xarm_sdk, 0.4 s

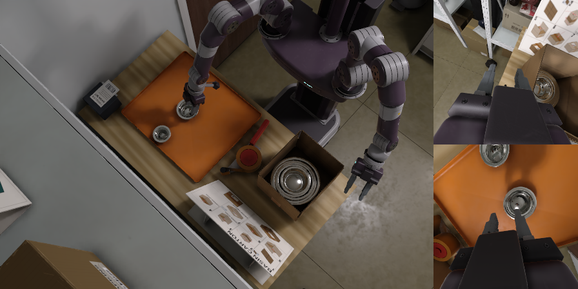R 498 -252 957, 30 -4 -95, -30 -95 -6, 38. L 369 467 1096, 74 19 -65, 26 -97 1, 45. Base. Camera 853 399 2649, -17 -26 -95, -69 72 -7
right.set_servo_cartesian([498.4, -251.5, 957.0, -176.3, -17.3, -18.8])
right.set_gripper_position(343)
left.set_servo_cartesian([369.0, 467.4, 1095.6, 179.1, -49.7, 15.7])
left.set_gripper_position(404)
base.move(0.0, 0.0, 0.0)

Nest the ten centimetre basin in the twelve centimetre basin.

right.set_servo_cartesian([501.4, -287.4, 928.4, -176.5, -17.6, -23.0])
left.set_servo_cartesian([369.2, 466.6, 1095.8, 179.2, -49.7, 15.7])
